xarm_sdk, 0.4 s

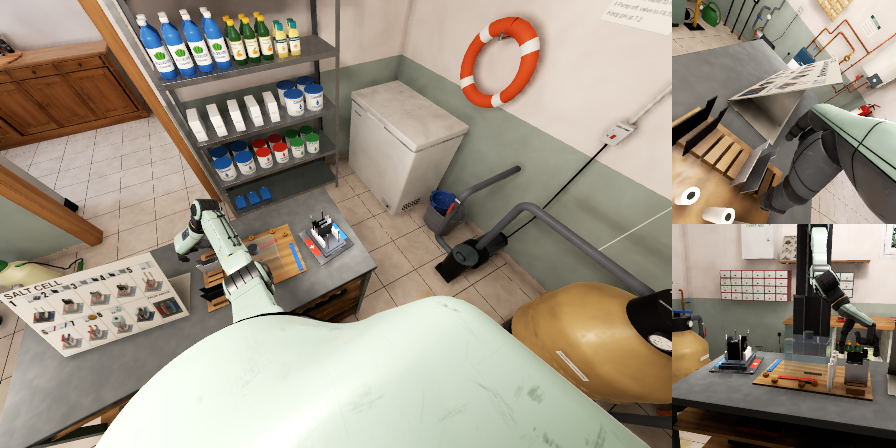R 757 69 139, 13 -4 -99, 29 96 0, 64, tips 20 -1 149, 19 113 150, 8 53 90, -13 48 80. Base. Camera 83 -49 940, 43 -39 -82, -67 -74 0
arm.set_servo_cartesian([757.4, 68.6, 139.1, -179.9, 8.0, 163.4])
arm.set_gripper_position(475)
arm.move_thumb(19.5, -0.6, 148.8)
arm.move_index(19.3, 113.0, 149.8)
arm.move_middle(8.0, 52.7, 89.7)
arm.move_ring(-13.3, 48.1, 79.8)
base.move(0.0, 0.0, 0.0)

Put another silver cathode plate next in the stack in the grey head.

arm.set_servo_cartesian([757.5, 66.9, 99.4, -179.9, 7.9, 163.4])
arm.set_gripper_position(445)
arm.move_thumb(19.6, 1.0, 148.9)
arm.move_index(19.3, 109.4, 150.3)
arm.move_middle(8.0, 51.7, 89.6)
arm.move_ring(-13.3, 49.2, 79.6)
